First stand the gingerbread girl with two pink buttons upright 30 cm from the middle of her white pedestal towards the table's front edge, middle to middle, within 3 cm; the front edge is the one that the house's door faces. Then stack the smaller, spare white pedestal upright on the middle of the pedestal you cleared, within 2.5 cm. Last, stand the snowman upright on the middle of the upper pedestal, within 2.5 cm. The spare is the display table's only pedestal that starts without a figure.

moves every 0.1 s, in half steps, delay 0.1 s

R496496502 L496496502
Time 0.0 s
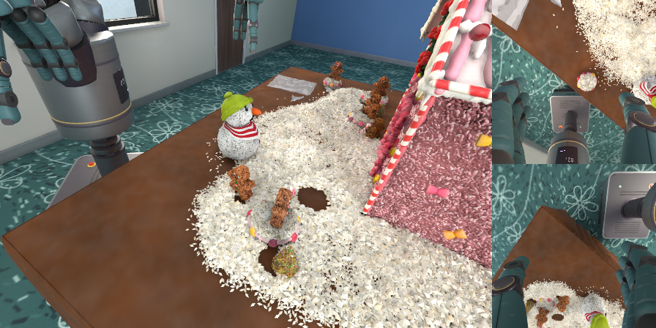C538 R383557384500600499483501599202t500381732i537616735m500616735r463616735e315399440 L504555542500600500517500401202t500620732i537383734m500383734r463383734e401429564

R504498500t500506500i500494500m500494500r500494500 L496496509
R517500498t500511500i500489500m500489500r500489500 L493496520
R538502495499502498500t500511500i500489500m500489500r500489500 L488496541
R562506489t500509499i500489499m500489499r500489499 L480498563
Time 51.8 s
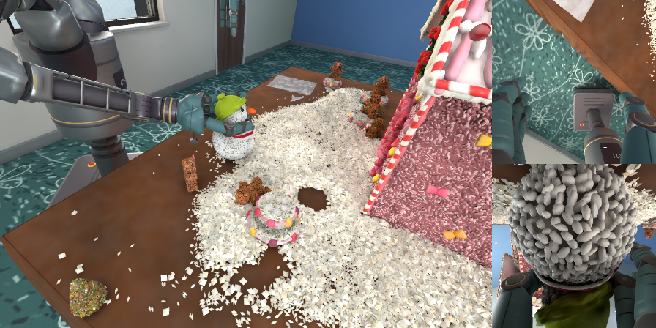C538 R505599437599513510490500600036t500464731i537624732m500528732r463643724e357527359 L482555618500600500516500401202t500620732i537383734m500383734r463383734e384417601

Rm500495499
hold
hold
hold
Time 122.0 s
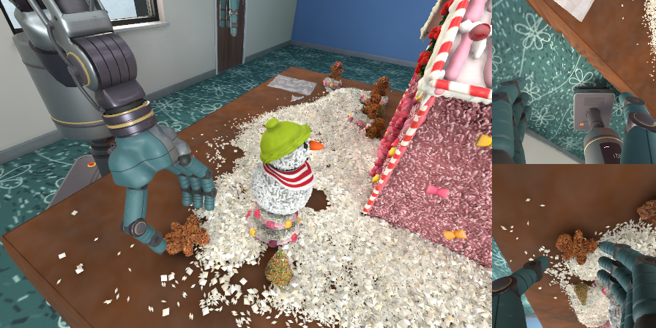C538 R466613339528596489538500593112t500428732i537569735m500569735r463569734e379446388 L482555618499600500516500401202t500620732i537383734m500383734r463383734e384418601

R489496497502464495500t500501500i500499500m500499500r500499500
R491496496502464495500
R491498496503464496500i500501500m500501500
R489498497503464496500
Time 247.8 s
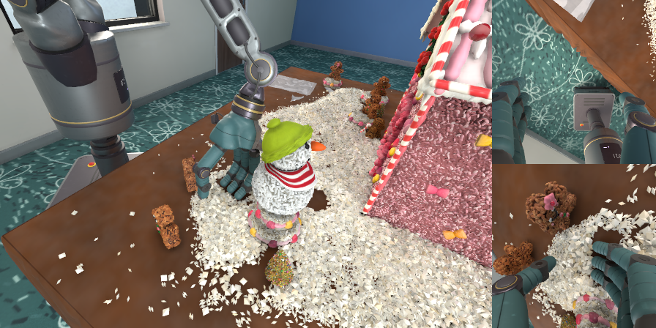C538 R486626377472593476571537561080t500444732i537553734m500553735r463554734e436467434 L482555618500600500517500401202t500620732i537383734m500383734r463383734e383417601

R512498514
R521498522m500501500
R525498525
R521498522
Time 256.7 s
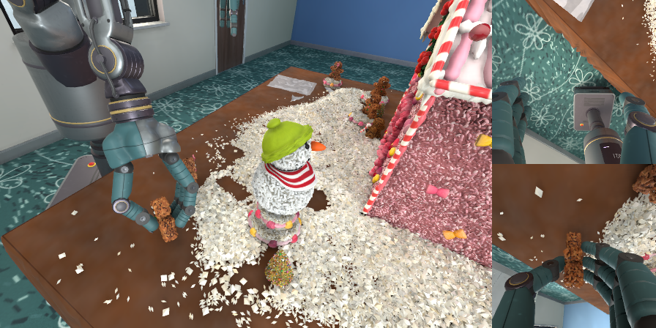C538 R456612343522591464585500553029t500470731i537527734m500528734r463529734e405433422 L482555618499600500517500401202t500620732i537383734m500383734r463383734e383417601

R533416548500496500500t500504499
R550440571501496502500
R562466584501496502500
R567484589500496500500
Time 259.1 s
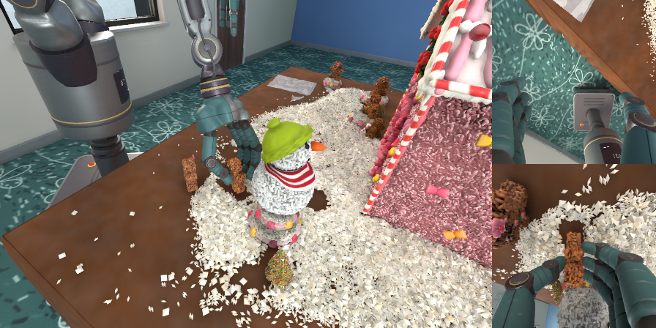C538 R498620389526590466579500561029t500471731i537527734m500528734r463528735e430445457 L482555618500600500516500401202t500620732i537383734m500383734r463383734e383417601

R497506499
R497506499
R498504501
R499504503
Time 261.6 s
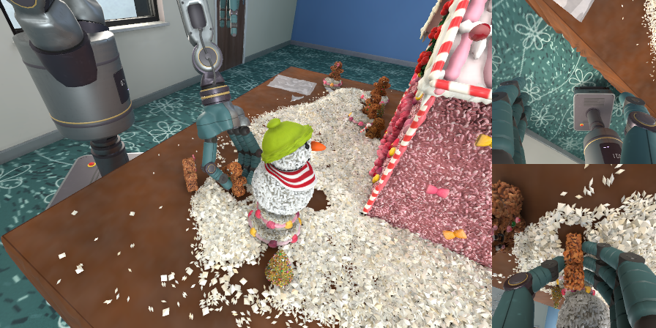C538 R498625389526591466579500561035t500468731i537530734m500531734r463531734e433449458 L482555618500600500516500401202t500620732i537383734m500383734r463383734e383417601

Rt500486501i500513501
Rr500508500
Ri500504500
Rt500498500
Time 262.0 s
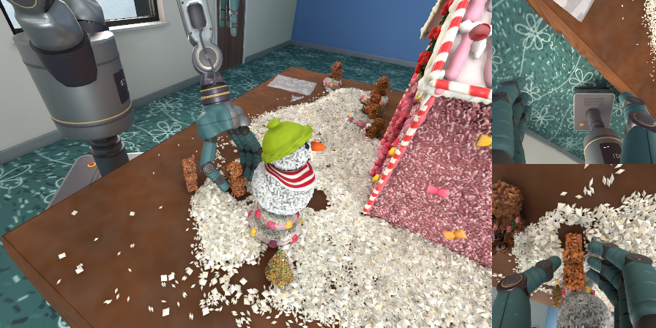C538 R498625389526591466579500561062t500454732i537544735m500544734r463544735e433449458 L482555618500600500516500401202t500620732i537383734m500383734r463383734e383417601

hold
hold
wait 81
R495486503t500499500i500501500m500501500r500501500
R490478508t500497500i500503500m500503500r500502500
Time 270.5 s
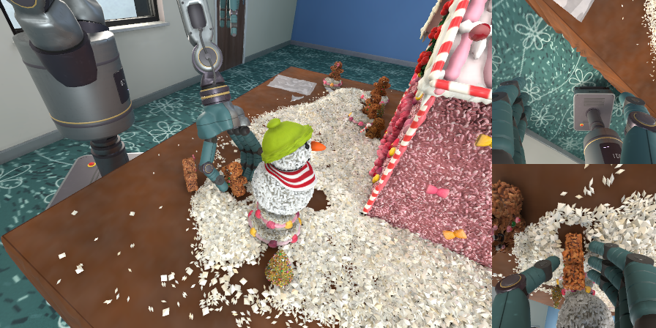C538 R497624389526591466579500561063t500453732i537545735m500544734r463545735e433448458 L482555618500600500516500401202t500620732i537383734m500383734r463383734e383417601

R489468513t500496500i500504500m500504500r500503500
R487460514t500498500i500502500m500502500r500502500
R484446520t500496500i500504500m500504500r500504500
R478432526501500502500t500498500i500502500m500502500r500503500
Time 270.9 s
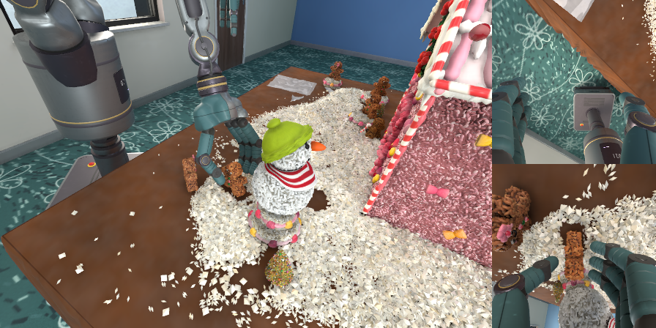C538 R495618391526590466579500561069t500450732i537548735m500547734r463547735e430444459 L482555618500600500517500401202t500620732i537383734m500383734r463383734e383417601

R474416532t500494500i500505500m500506500r500506500
R469408535t500498500i500502500m500502500r500502500
R460408540t500494500i500506500m500506500r500506500
R453416544t500497500i500502500m500502500r500502500
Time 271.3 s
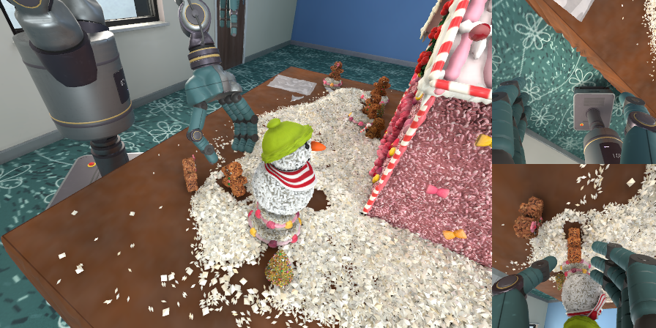C538 R490601398527590467579499562077t500446732i537551735m500551734r463552735e418429463 L482555618499600500517500401202t500620732i537383734m500383734r463383734e383417601

R442426548t500493500i500507500m500507500r500506500
R436436549t500497500i500502500m500502500r500502500
R436444546t500493500i500507500m500507500r500507500
R442452541499502503500t500498500i500502500m500502500r500502500
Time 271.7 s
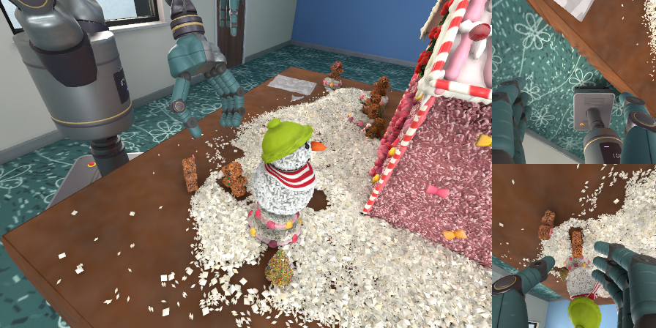C538 R478586408527590467578499562087t500441732i537556735m500556734r463556735e403415470 L482555618499600500517500401202t500620732i537383734m500383734r463383734e384417601

R457466530t500494500i500506500m500506500r500506500
R474478519
R488490507r500504500
hold
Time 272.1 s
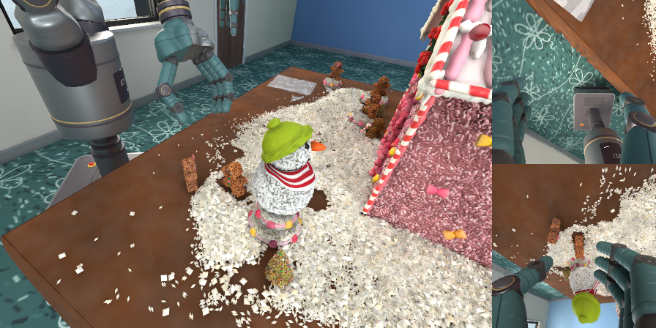C538 R471579414527590467579499562098t500436732i537562735m500562734r463562735e392408475 L482555618500600500517500401202t500620732i537383734m500383734r463383734e384417601

hold
Rt500499500
hold
hold
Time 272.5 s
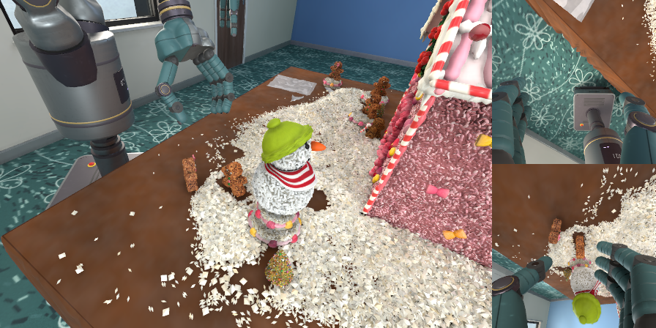C538 R470579413526591466579500561099t500435732i537562735m500562734r463562734e392408475 L482555618500600500516500401202t500620732i537383734m500383734r463383734e383417601

hold
hold
R498496501
hold
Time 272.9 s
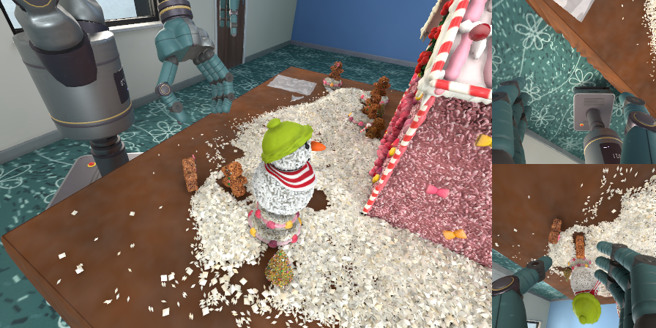C538 R471579413526591466579500561099t500435732i537562735m500562734r463562735e392408475 L482555618500600500517500401202t500620732i537383734m500383734r463383734e383417601

hold
hold
hold
hold
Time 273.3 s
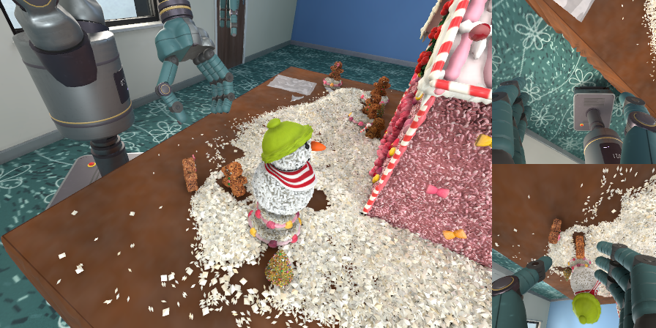C538 R471579413526591466579500561099t500435732i537562735m500562734r463562734e392408475 L482555618500600500517500401202t500620732i537383734m500383734r463383734e383417601

done
